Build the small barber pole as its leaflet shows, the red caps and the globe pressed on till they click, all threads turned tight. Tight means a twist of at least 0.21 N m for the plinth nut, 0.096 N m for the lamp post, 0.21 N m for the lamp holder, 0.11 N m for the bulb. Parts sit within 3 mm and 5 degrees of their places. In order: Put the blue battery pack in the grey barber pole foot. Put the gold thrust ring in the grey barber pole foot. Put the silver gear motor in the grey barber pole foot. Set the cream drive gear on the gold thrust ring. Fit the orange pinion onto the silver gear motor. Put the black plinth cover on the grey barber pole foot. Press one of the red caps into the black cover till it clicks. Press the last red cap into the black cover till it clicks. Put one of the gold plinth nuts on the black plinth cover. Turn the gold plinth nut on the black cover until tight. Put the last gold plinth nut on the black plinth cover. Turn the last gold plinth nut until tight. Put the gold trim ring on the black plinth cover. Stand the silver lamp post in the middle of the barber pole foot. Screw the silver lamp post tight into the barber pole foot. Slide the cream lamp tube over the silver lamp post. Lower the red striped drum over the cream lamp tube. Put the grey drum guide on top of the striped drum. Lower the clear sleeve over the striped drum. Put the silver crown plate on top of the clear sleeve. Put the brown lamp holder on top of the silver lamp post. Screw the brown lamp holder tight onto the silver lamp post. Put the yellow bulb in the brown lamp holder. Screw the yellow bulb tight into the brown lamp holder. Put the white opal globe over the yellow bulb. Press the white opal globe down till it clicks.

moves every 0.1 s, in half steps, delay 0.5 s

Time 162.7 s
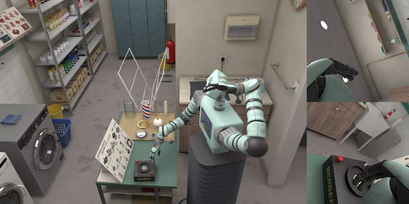C535 R483839560500600499424499435042t513512604i520566605m505567605e544811632 L556658478429521432568544442081t513510603i518411604m503410605e594691430

R523494608502522500500e573462552
R519494606502522500500e566456549
R513494606500522500500e561452544
R509496607500522500500e555454537
R507496607502522500500e549456530
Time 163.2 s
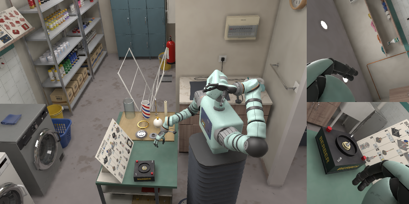C535 R492836588500600499413500451042t513512604i520566605m505567605e562805652 L556658478429521432568544442081t513510603i518411604m503410605e594691430

R503498608502520500500
R497498607502520500500
R492500606502522500500
R488502605502522500500
R485502603502522500500
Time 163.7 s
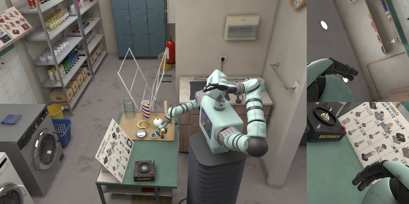C535 R496835617500600499405500470042t513512604i520566605m505567605e580793665 L556658479429521432568544442081t513510603i518411604m503410605e594691430

R484502604502522502500e502486508
R482500604502522502500e495490507
R482500604502520500500e489492506
R484502604502520500500e483492508
R483502602502522500500
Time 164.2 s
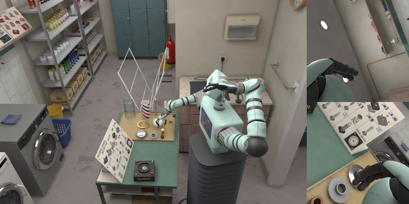C535 R495835647500600499401500489042t513512604i520566605m505567605e588782671 L557658479429521432568544442081t513510603i518411604m503410605e594691430

R481508602502522500500
R481516600502524500500
R484540589502526500500
R487562572502526502500
R491576545502524500500
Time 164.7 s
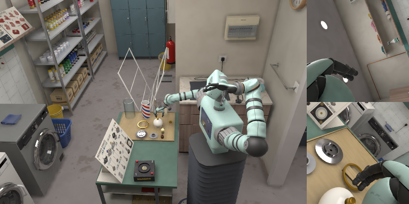C535 R491836676500600499400500509042t513512604i520566605m505567605e586778674 L556658479429521432568544442081t513510603i518411604m503410605e594691430

R494578522502520500500
R497560507502512500500
R500538498502506500500
R501516494
R499502494
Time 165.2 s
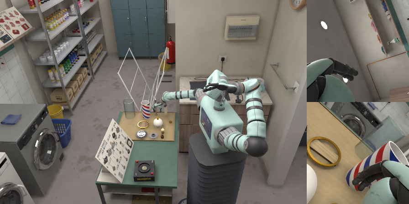C535 R487845702500600499405500532042t513512604i520566605m505567605e576782673 L556658479429521432568544442081t513510603i518411604m503410605e594691430

R499498496502500500500
hold
hold
hold
hold
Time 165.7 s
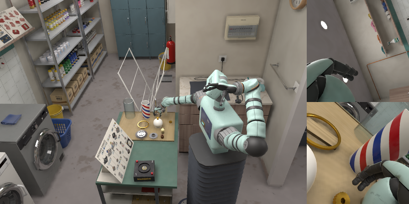C535 R486859706500600499409500542042t513512604i520566605m505567605e570789668 L556658479429521432568544442081t513510603i518411604m503410605e594691430

hold
R499496496
hold
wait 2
R500504498
R502512498500502500500
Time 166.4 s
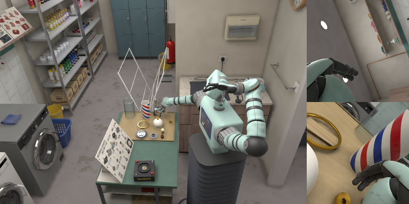C535 R486859705500600500409500542042t513512604i520566605m505567605e570790668 L556658479429521432568544442081t513510603i518411604m503410605e594691430

R502520500
R500524500
R500520498
R500514498
hold
hold
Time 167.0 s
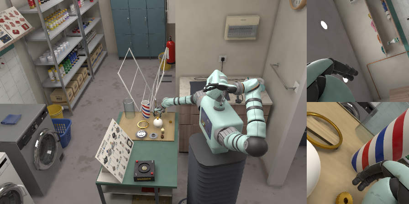C535 R486861705500600500409500542042t513512604i520566605m505567605e570790668 L556658479429521432568544442081t513510603i518411604m503410605e594691430

hold
R500498498t500506500i500495500m500495500
hold
hold
Rt500504500i500496500m500495500
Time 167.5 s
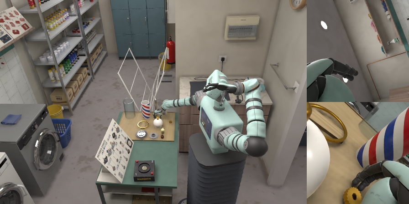C535 R486866705500600500410500543042t513512604i520566605m505567605e567793666 L556658479429521432568544442081t513510603i518411604m503410605e594691430

Rt500504500i500496500
Ri500496500m500495500
Rt500504500i500496500m500495500
Rt500499500i500496500m501500500
Ri500496500m500501500
Rt500505499i500499500m500498499
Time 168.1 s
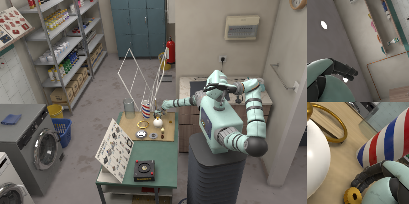C535 R486866705500600500410500543031t513518604i520561605m505561605e567793666 L556658479429521432568544442081t513510603i518411604m503410605e594691430

Rt501512497i499498499m500494498
hold
R500490498t500509498m500496499
R500478498t500509498i499496499m499495498
R500458500500494502500t500510498i499495499m499494498
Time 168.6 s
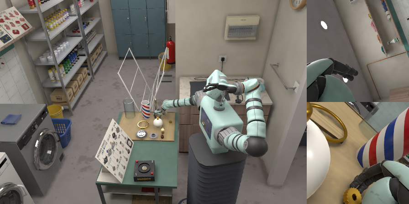C535 R486866705500600500410500543027t513518605i520557605m506559605e567793666 L556658479429521432568544442081t513510603i518411604m503410605e594691430

R502432500500486502500t500511498
R501410496500480500500t501512497m500493498
R498398492500478498500t501513497i500494499e525448531
R496402474500474500500t501515496i499493498m500492497e522450528
R494418446498468500500e525454521
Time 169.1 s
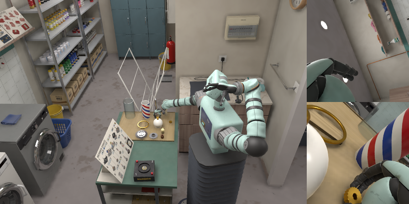C535 R486864705500600500410500543024t513521604i520557605m505558605e568792666 L556658479429521432568544442081t513510603i518411604m503410605e594691430

R493442422498468500500t501516496i499492498m500491497
R491472404498472498500
R490494396500474498500
R489502394500474500500
R489504392498476500500
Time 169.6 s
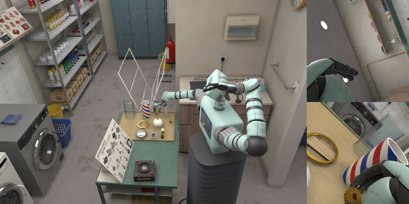C535 R486842703500600501403499525023t513522604i520557605m505558605e576780674 L556658479429521432568544442081t513510603i518411604m503410605e594691430

R491504391498476500500e492522490
R491504391498474500500e485526489
R491504393498474498500e479524490
R491506393498476498500
R489504394498476500500
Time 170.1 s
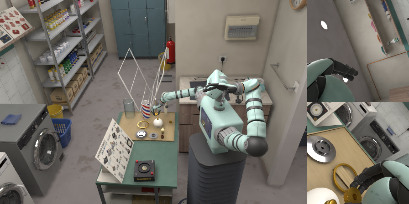C535 R484835678500600501400500499022t513522604i520556605m505557605e579777675 L556658479429521432568544442081t513510603i518411604m503410605e594691430

R489504394498476500500
R491504393500476500500
R491504393500476500500
R491504393498476500500e456536468
R490504396498476500500e455538463
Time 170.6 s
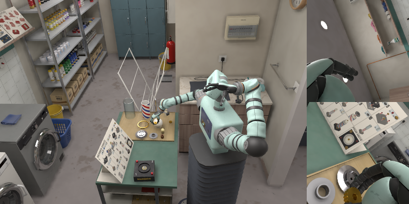C535 R482837649500600501403500476022t513522604i520556605m505557605e574783673 L556658479429521432568544442081t513510603i518411604m503410605e594691430

R490504396498476498500e451534462
R492504395500476498500t500516495i499493498e448532458
R492502395500476500500
R492502395498476500500
R492504395498476500500
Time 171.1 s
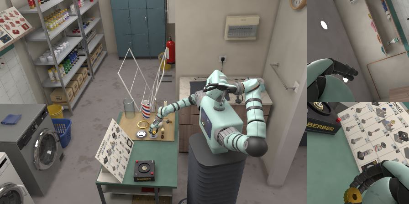C535 R480840620500600501411500455022t513522604i520556605m505557605e564792666 L556658479429521432568544442081t513510603i518411604m503410605e594691430

R492504395498476500500
R492504397500476500500
R493504401500478500500e454518436
R493502409498480500500e460514437
R495506431498484500500e471510453
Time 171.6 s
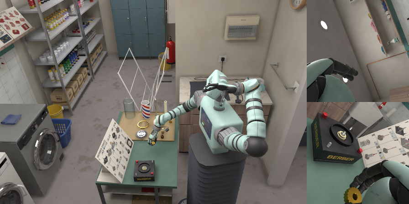C535 R477841591500600501423501436022t513522604i520556605m505557605e549801654 L556658479429521432568544442081t513510603i518411604m503410605e594691430

R498512464498490500500e488506472
R501514487
hold
hold
hold
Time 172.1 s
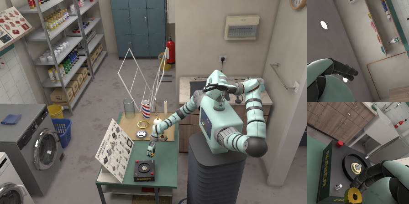C535 R475844564500600501439501421022t513522604i520556605m505557605e536806637 L556658478429521432569544442081t513510603i518411604m503410605e594691430

hold
hold
hold
R501498504
hold
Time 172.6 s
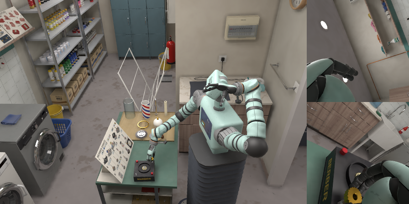C535 R474846558500600500443500418022t513522604i520556605m505557605e534807633 L556658478429521432568544442081t513510603i518411604m503410605e594691430

hold
hold
hold
hold
R502500500
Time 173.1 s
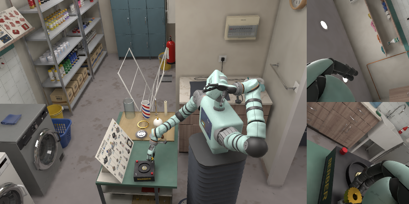C535 R474846559500600500443500418022t513522604i520556605m505557605e534807633 L556658478429521432568544442081t513510603i518411604m503410605e594691430

R504504501
R504508501
R504508501
R502508502
R500508502
R500508500
R500506500
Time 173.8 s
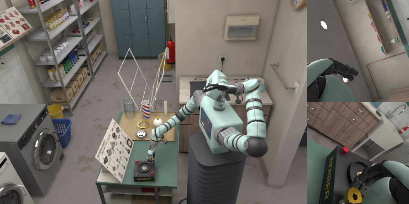C535 R475847559500600500443500418022t513522604i520556605m505557605e535807633 L556658478429521432568544442081t513510603i518411604m503410605e594691430

R502506500
R502506500
hold
R500500500
hold
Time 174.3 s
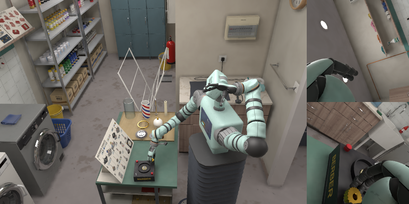C535 R475850559500600500443500418022t513522604i520556605m505557605e536807633 L556658478429521432568544442081t513510603i518411604m503410605e594691430

hold
R498500500502506500500
R498498500502514500500
R498498500500522500500
R498498500500528500500
R498498500500532500500
R497498503500532500500
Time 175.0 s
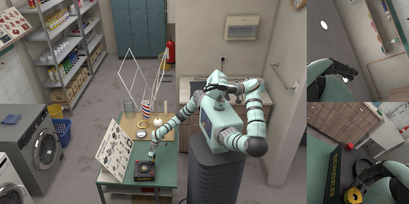C535 R475852559500600500443500418022t512521604i520556605m505557605e536808633 L556658478429521432568544442081t513510603i518411604m503410605e594691430

R498498502500532502500t502517496
R498498500500536502500
R498500500500558500500
R498500500500582500500e537526426
R500500500502594500500e511512438
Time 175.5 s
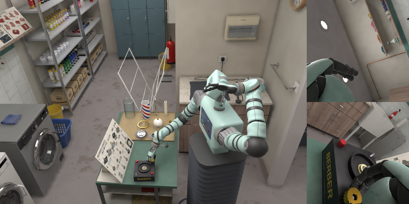C535 R475851559501600500426501432022t512521604i520556605m505557605e540811629 L556658478429521432568544442081t513510603i518411604m503410605e594691430

R500500500502590502500e491502449
R498498500500558502500e489498468
hold
hold
hold
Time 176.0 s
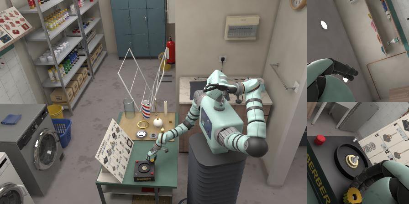C535 R475851559501600500403501476022t513521605i520556605m505556605e549817616 L556658478429521432568544442081t513510603i518411604m503410605e594691430

Rt502513497i499495499m500494499
R498500502t501504499i499498499m500498499
Rt500499500i500501500m500501500e491498508
Rt500499500i500501500
Rt500498500i500502500m500502500
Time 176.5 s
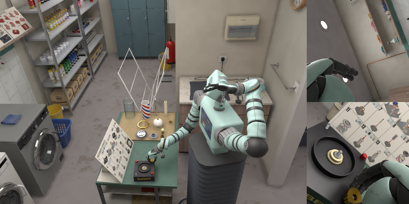C535 R475851559500600500402500519022t512521605i520556605m505557605e548817609 L556658478429521432568544442081t513510603i518411604m503410605e594691430

Rt500498500i500503500m500503500
Rt500498500i500503500m500503500
Rt500498500i500501500m500501500
hold
R500498500500496500500i500501500
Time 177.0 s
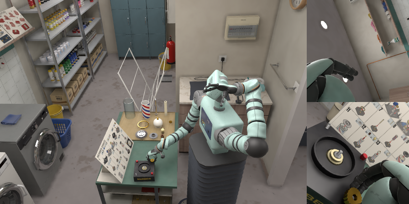C535 R475852559500600500402500519026t512519605i520557605m505558605e547817610 L556659478429521432568544442081t513510603i518411604m503410605e594691430

R500498502500486500500t500501499m500501500
R500496502500454500500
R500496502500418500500t500501500e450464601
R501498504500402498500
R501498504500400498500
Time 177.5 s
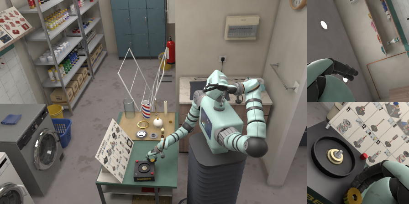C535 R474852559500600500402500518031t512516605i520559605m505560605e547817610 L556658478429521432568544442081t513510603i518411604m503410605e594691430

R500498502498400498500
R500498502497398497500
R498496502497400497500
R497494503498402498500
R497494503498402498500e444454479
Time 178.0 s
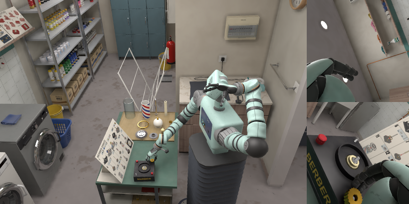C535 R475852559500600502410500457031t512517605i520560605m505561605e538810628 L556658478429521432568544442081t513510603i518411604m503410605e594691430

R498494502500400498500
R500494500500400498500
R502496498499400496500
R502496498499398496500
R502496498500398498500
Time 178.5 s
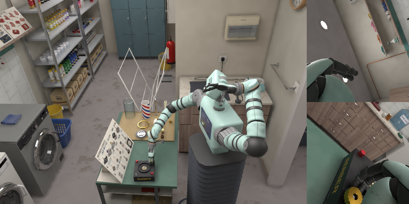C535 R475852559499600502481501402031t512517605i520560605m505561605e518790640 L556658478429521432568544442081t513510603i518411604m503410605e594691430

R502496498500400500500
R502496500502400500500
R502496502502398500500
R502494500502406500500
R502494500502442502500
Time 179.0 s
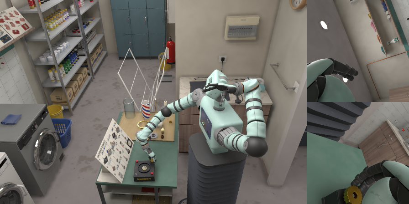C535 R474852559500600500569500428031t512517605i520561605m505561605e506785624 L556658478429521432569544442081t513510603i518411604m503410605e594691430

R502496502502478502500
hold
hold
hold
hold
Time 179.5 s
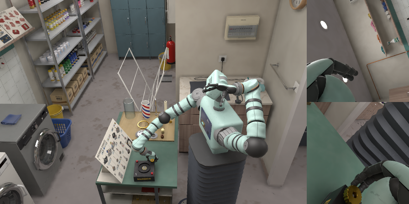C535 R474852559501600500600499507031t512517605i520561605m505561605e501781598 L556658478429521432569544442081t513510603i518411604m503410605e594691430

hold
R504498501
hold
hold
hold
Rt500504500i500498500m500498500
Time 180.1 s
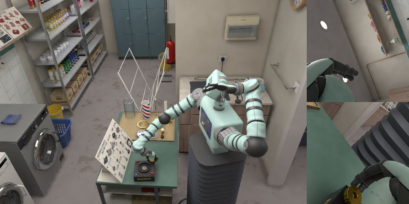C535 R474852559500600501599500512031t512517605i520561605m505561605e501781596 L556658478429521432569544442081t513510603i518411604m503410605e594691430

R500496502498500500500t500506500i500496500m500495500
R500496502498502500500
R503496503500504500500t500505500i500501500m500495500
R503496503500508500500t501504499i499499500m500499499
R502498502500518500500t502511497i499496499m500496498
R502498502500554500500t502515496i499494499m500494498
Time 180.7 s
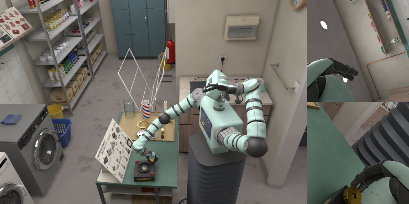C535 R475852559500600501599500512030t512518605i520560605m505561605e502781596 L556658478429521432568544442081t513510603i518411604m503410605e594691430

R503498503500590500500t502515496i499494499m500494498
R503496503498604500500t502516495i499493498m500495498
R503496503498608500500e523516608
R503498503498610500500t503516495
R502496502498610500500
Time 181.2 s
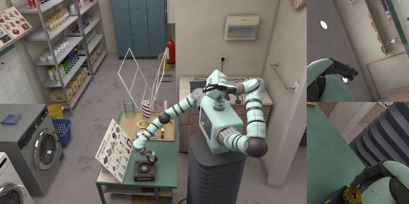C535 R474852559500600500600500504025t512521605i520559605m505558605e501781598 L556659478429521432568544442081t513510603i518411604m503410605e594691430

R502496502498608500500
R504498501498608500500
R504498499498608500500
R506498499498608500500e547528539
R505496497498606500500
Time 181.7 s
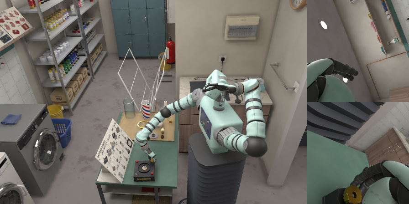C535 R474852559500600501562501422022t511523604i520558605m505557604e506785624 L556658479429521432568544442081t513510603i518411604m503410605e594691430

R503496495498608502500
R501496496499610504500
R500496498499610504500
R500496498500610502500
R499496496502612502500
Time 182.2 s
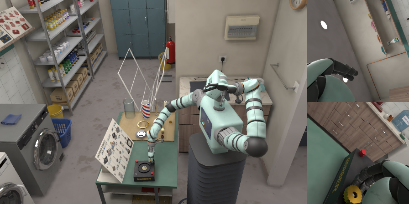C535 R475852560501600501465502406022t511523604i520559605m505557604e518789641 L556658478429521432568544442081t513510603i518411604m503410605e594691430

R500496498502612502500e550544371
R498496498502602502500t505516496
R498496498503562503500e519508418
R500496500502522502500
hold
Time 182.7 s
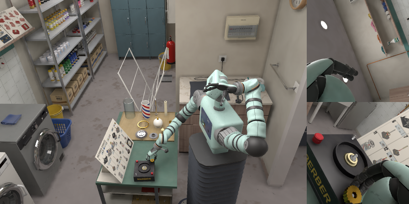C535 R475852559501600499402501480023t512522604i520558605m505557604e537811627 L557658479429521432568544442081t513510603i518411604m503410605e594691430

hold
Rt503512497i499495499m500496499
Rt501504499i500498500m500499500
Rt499500500i500501500m500501500
Rt500499500i500501500m500502500
